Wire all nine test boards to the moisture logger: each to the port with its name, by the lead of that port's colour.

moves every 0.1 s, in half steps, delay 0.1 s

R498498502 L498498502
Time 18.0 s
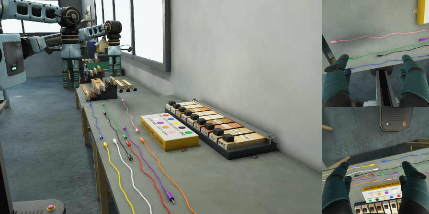C516 R418541494500600500488500599112t519434631i519566631m481566631r481434631e357481448 L438548602500600500512500401112t519566631i519434631m481434631r481566631e375504646

R498494502 L498494502
R498482502e504482502 L498482502e502484498
R496464500e502464502 L498464500e502466498
R496444500e502448502 L496446500e502450498
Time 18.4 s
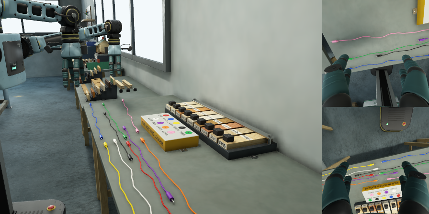C516 R418540494500600500488500599112t519434631i519566631m481566631r481434631e357481448 L438547602500600500512500401112t519566631i519434631m481434631r481566631e375504646

R496434500e502442504 L496434502e500442496
R498438502e502444504 L496438502e500444496
R498444502e504448504 L498444502e502448496
R498450502e504450502 L498450502e502452496
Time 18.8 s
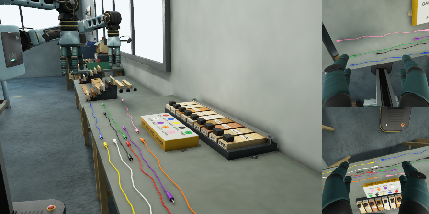C516 R418529494500600500488500599112t519434631i519566631m481566631r481434631e357471448 L437536602500600500512500401112t519566631i519434631m481434631r481566631e375494646

R498450502e504450502 L498452502e502452498
R498458502e504452500 L498460502e502456500
Re504464500 L496474502e502468500
hold
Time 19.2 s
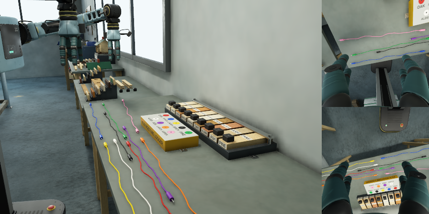C516 R418521494500600500488500599112t519434631i519566631m481566631r481434631e357463448 L438529602500600500512500401112t519566631i519434631m481434631r481566631e375486646

hold
hold
hold
L498498500
hold
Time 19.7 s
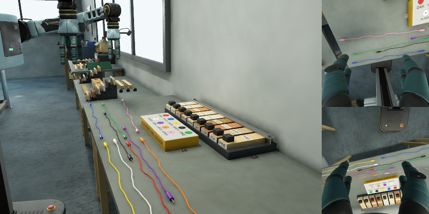C516 R418521494500600500488500599112t519434631i519566631m481566631r481434631e357461448 L438528602500600500512500401112t519566631i519434631m481434631r481566631e375484646

R496496498
R499496488500506498500
R501494470500516496500
R501492446500528496500e474508481
R500490420501540494500e462512474
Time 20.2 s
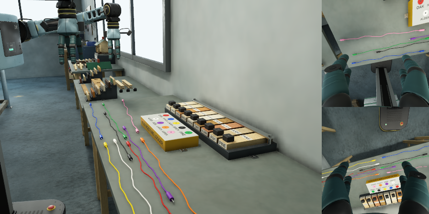C516 R419520491501600500493500600112t519434631i519566631m481566631r481434631e356461447 L438528602500600500512500401112t519566631i519434631m481434631r481566631e375484646

R496494397501552494500e451522465
R491502385505562494500e446536459
R485514382506570497500e444552457
R480530390510572499500e448566457
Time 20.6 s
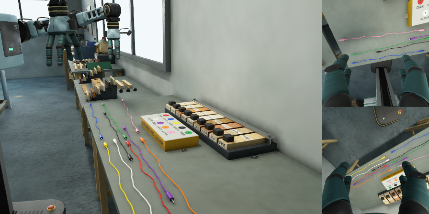C516 R418520474505600502524497597112t519434631i519566631m481566631r481434631e348466440 L438528602500600500512500401112t519566631i519434631m481434631r481566631e375484646

R479548408514572503500e456582460
R480564434517568508500e473590467
R487576465517562512500e494596477
R496580496515552513500e513596485
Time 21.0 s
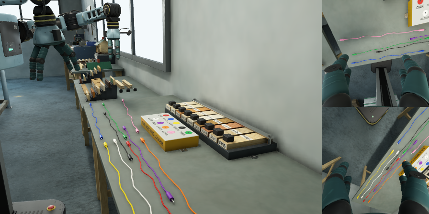C516 R415529459505599510562489578112t519434631i519566631m481566631r481434631e339479433 L438528602500600500512500401112t519566631i519434631m481434631r481566631e375484646

R506578525511542515500
R515570550507532515500e552592505 Le500500498
R524558565501524514500e565578514
R529542571497518510500e572558523
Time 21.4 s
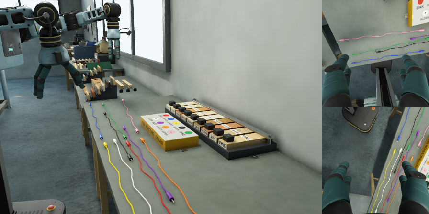C516 R417542463499599516580491559112t519434631i519566631m481566631r481434631e343495432 L438528602500600500512500401112t519566631i519434631m481434631r481566631e375484646

R529526571491512507500e572538527
R526516565489508505500e564520526
R523506554488506503500e556510525
R518502542490504501500e542504520
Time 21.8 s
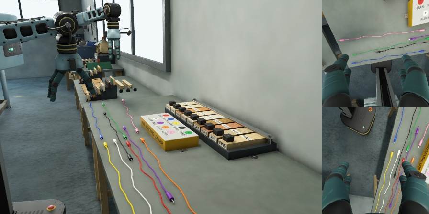C516 R422547474495599512584498554112t519434631i519566631m481566631r481434631e354503435 L438528602500600500512500401112t519566631i519434631m481434631r481566631e375484646

R511498527492502499500e529504515
R505498515e519500510
hold
R498498504
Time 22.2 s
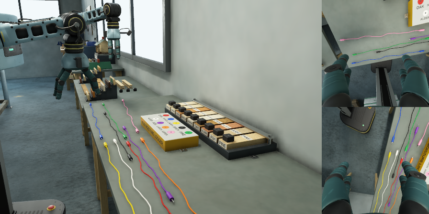C516 R425547478495600508585500553112t519434631i519566631m481566631r481434631e360503438 L438528602500600500512500401112t519566631i519434631m481434631r481566631e375484646

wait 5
R496496502
hold
hold
R496498504
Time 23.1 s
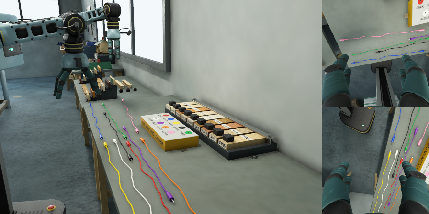C516 R425547478495600508585500553112t519434631i519566631m481566631r481434631e360503438 L438528602500600500512500401112t519566631i519434631m481434631r481566631e375484646

hold
hold
hold
L496500500498500500500
L493506489492500501500
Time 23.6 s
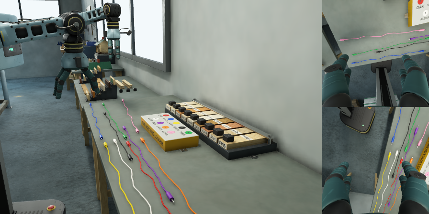C516 R424547479495600508585500553112t519434631i519566631m481566631r481434631e360503438 L438528602500600500512500401112t519566631i519434631m481434631r481566631e375484646

L487516471480500504500
L479524446465498509500
L469528421448496515500e499538512
L459524398434492520500e497546516
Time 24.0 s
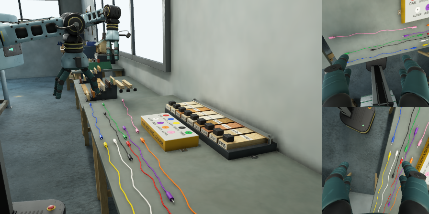C516 R424547479495600508585500553112t519434631i519566631m481566631r481434631e360503438 L436531596497599487512487402112t519566631i519434631m481434631r481566631e375487647

L451512381417484528500e494558522
L446490370404476535500e487568527
L448460373391466546500e481580530
L458428388384456557500e473588534
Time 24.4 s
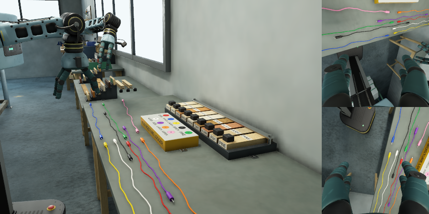C516 R424547479495600508585500553112t519434631i519566631m481566631r481434631e360503438 L427532574485580442527447420112t519566631i519434631m481434631r481566631e374495650

L480396416377446573500e463596535
L508378459375436589500e452600536
L541376510376430605500e440602537
L574396567378426621500e428600537
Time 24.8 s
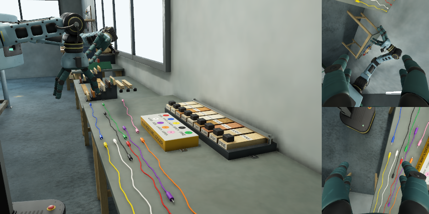C516 R424547479495600508585500553112t519434631i519566631m481566631r481434631e360503438 L425513559490516402572433482112t519566631i519434631m481434631r481566631e369510656

L599436618383426636500e416594536
L610494657388430648500e406586535
L604560679393436659500e398576533
L577624684398446667500e391566532
